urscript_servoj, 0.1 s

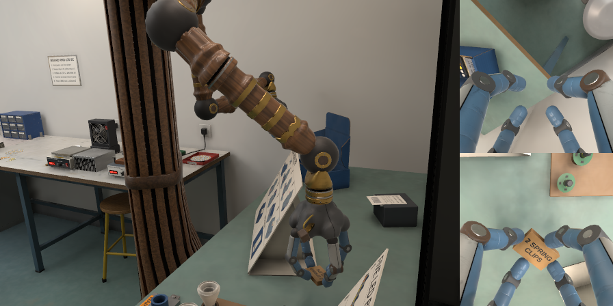R joints 103 78 -133 86 77 -47 -107, 305 -749 100, 0 -1 -100, -18 98 -1, 55, tips 0 -37 178, 29 0 175, 0 37 178, -29 0 176. L joints 86 -4 -51 110 19 -110 -65, 485 384 168, 17 -32 -93, -78 53 -32, 49, tips 0 35 179, 34 0 179, 0 -34 179, -35 0 179. Torso joints 616. Base. Camera 36 -1544 629, 9 96 -27, 99 -11 -5
servoj([1.7947, 1.3556, -2.3156, 1.4952, 1.3389, -0.8262, -1.8733]) # right
rq_move(183) # right
set_thumb([0.000, -0.037, 0.178]) # right
set_index([0.029, 0.000, 0.175]) # right
set_middle([0.000, 0.037, 0.178]) # right
set_ring([-0.029, 0.000, 0.176]) # right
servoj([1.5078, -0.0693, -0.8836, 1.9239, 0.3315, -1.9173, -1.1397]) # left
rq_move(191) # left
set_thumb([0.000, 0.035, 0.179]) # left
set_index([0.034, 0.000, 0.179]) # left
set_middle([0.000, -0.034, 0.179]) # left
set_ring([-0.035, 0.000, 0.179]) # left
set_torso([0.616])
set_base([0.000, 0.000, 0.0000])

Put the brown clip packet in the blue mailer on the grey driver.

servoj([1.7266, 1.3742, -2.2676, 1.4793, 1.3886, -0.8721, -1.8606]) # right
rq_move(202) # right
set_thumb([0.000, -0.032, 0.176]) # right
set_index([0.028, 0.000, 0.175]) # right
set_middle([0.000, 0.029, 0.176]) # right
set_ring([-0.029, 0.000, 0.175]) # right
servoj([1.5070, -0.0680, -0.8848, 1.9239, 0.3322, -1.9175, -1.1376]) # left
rq_move(190) # left
set_base([0.000, 0.000, -0.0002])
